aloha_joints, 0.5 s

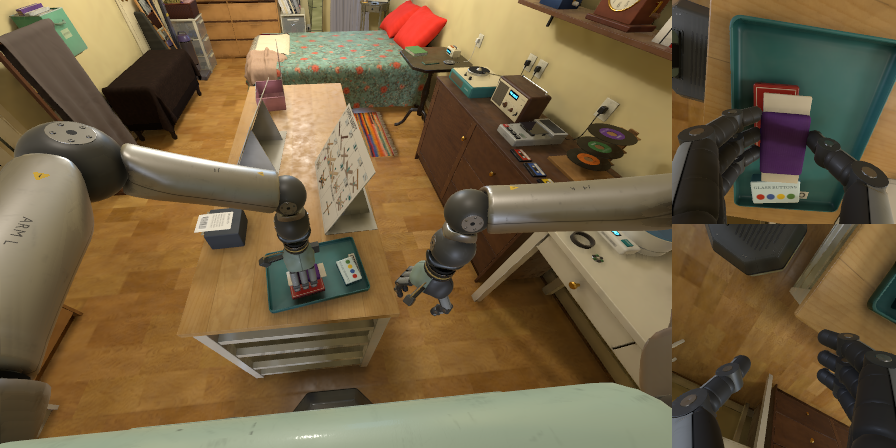R joints 92 54 -114 129 -71 -13 122, 371 -242 915, -1 0 -100, 76 64 0, 69, tips 0 -44 145, 23 42 147, 0 43 147, -23 42 147. L joints 94 15 -119 99 -62 -1 5, 480 61 891, 1 1 -100, 98 21 1, 44, tips 0 31 145, 23 -30 147, 0 -30 147, -23 -31 147. Torso joints 810. Base. Head -5 50. Camera 129 -6 1533, 63 -5 -77, -8 -100 0
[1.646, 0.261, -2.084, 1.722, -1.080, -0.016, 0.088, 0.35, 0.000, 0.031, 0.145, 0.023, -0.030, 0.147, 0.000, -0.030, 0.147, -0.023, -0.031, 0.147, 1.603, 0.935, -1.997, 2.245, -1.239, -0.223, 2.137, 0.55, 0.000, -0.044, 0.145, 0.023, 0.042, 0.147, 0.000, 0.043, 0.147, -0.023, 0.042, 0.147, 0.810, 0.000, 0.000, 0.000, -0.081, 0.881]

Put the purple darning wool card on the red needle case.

[1.575, 0.246, -2.113, 1.686, -1.044, -0.059, 0.100, 0.23, 0.000, 0.028, 0.145, 0.023, -0.028, 0.147, 0.000, -0.028, 0.147, -0.023, -0.029, 0.147, 1.601, 0.934, -1.998, 2.244, -1.238, -0.225, 2.136, 0.55, 0.000, -0.045, 0.145, 0.023, 0.042, 0.146, 0.000, 0.042, 0.147, -0.023, 0.043, 0.147, 0.811, 0.000, 0.000, 0.000, -0.081, 0.881]
